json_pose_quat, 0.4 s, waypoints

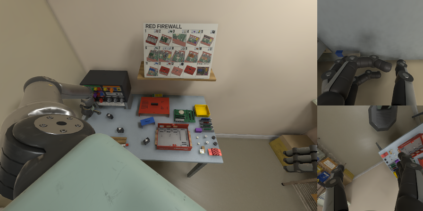R 384 -270 1329, 0 0 -100, 0 100 0, 126, tips 0 -75 145, 23 74 147, 0 74 147, -23 74 147. L 245 822 887, -18 44 -88, -93 -37 0, 119, tips 0 77 145, 23 22 98, 0 -59 147, -23 20 125. Base. Camera 118 45 1656, 53 36 -76, 56 -83 0
{"right": {"position": [0.384, -0.270, 1.329], "rotation": [0.002, 0.000, -1.000, 0.000], "gripper": 0.126, "thumb": [0.000, -0.075, 0.145], "index": [0.023, 0.074, 0.147], "middle": [0.000, 0.074, 0.147], "ring": [-0.023, 0.074, 0.147]}, "left": {"position": [0.245, 0.822, 0.887], "rotation": [0.136, -0.803, 0.545, 0.201], "gripper": 0.119, "thumb": [0.000, 0.077, 0.145], "index": [0.023, 0.022, 0.098], "middle": [0.000, -0.059, 0.147], "ring": [-0.023, 0.020, 0.125]}, "base": [0.000, 0.000, 0.000]}

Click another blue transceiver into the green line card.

{"right": {"position": [0.383, -0.272, 1.329]}, "left": {"position": [0.245, 0.821, 0.880], "gripper": 0.118, "ring": [-0.023, 0.022, 0.115]}}
